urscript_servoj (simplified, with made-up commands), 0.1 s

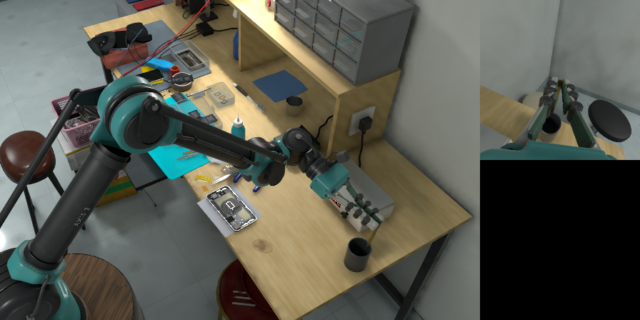R joints -47 44 135 -75 78 -93, 889 341 194, 84 -48 -26, -50 -87 0, 9. Camera 764 -401 1107, -18 67 -72, 97 25 0
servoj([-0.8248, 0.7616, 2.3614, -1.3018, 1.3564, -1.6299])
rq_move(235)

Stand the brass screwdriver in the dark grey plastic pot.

servoj([-0.8256, 0.8091, 2.4114, -1.3007, 1.3583, -1.6298])
rq_move(241)
